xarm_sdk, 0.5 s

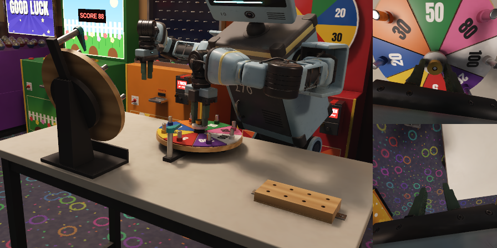R 302 -445 1005, 0 0 -100, 94 33 0, 34. L 414 19 929, 0 0 -100, -4 100 0, 39. Base. Camera 1312 956 1304, -64 -71 -29, -75 66 3
right.set_servo_cartesian([301.7, -444.8, 1005.3, 179.9, 0.0, 109.3])
right.set_gripper_position(262)
left.set_servo_cartesian([413.7, 18.7, 928.7, 180.0, 0.1, -177.7])
left.set_gripper_position(302)
base.move(0.0, 0.0, 0.0)

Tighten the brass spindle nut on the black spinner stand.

right.set_servo_cartesian([301.7, -444.7, 1005.1, 179.9, 0.0, 109.2])
left.set_servo_cartesian([413.9, 18.9, 928.7, 180.3, 0.2, -167.2])
left.set_gripper_position(0)
base.move(0.1, -0.2, 0.0)
